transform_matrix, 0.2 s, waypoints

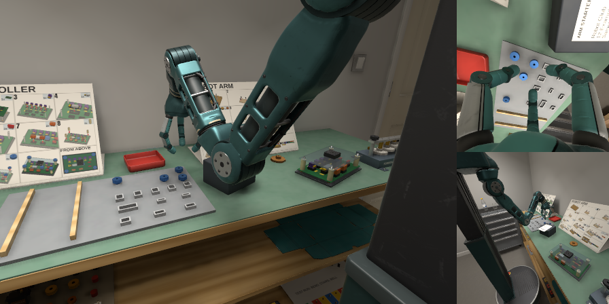R 498 92 115, 0 -1 -100, -98 21 0, 53, tips 0 -35 153, 30 17 153, -30 17 153. Base. Camera -170 290 365, 83 -43 -36, -45 -89 3
matrix: -0.206 -0.979 -0.004 0.498 -0.979 0.206 -0.009 0.092 0.010 0.002 -1.000 0.115; gripper: 0.053; thumb: 0.000 -0.035 0.153; index: 0.030 0.017 0.153; middle: -0.030 0.017 0.153
base: 0.000 0.000 0.000

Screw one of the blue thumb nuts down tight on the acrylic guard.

matrix: -0.050 -0.999 0.003 0.505 -0.999 0.050 -0.003 0.143 0.003 -0.003 -1.000 0.115; thumb: 0.000 -0.034 0.153; index: 0.031 0.018 0.153; middle: -0.030 0.018 0.152
